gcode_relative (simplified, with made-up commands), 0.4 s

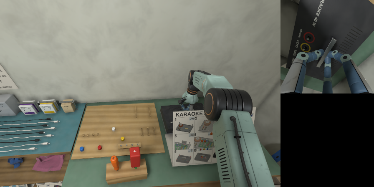R 652 -104 97, -3 0 -100, 100 5 -3, 4, tips 0 -17 146, 6 4 146, -4 4 146. Base. Camera 55 209 762, 75 -1 -66, -2 -100 0

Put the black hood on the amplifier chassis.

G91 G1 X0.0 Y-0.4 Z4.0 A0.0 B-0.1 C-0.5 S35.8
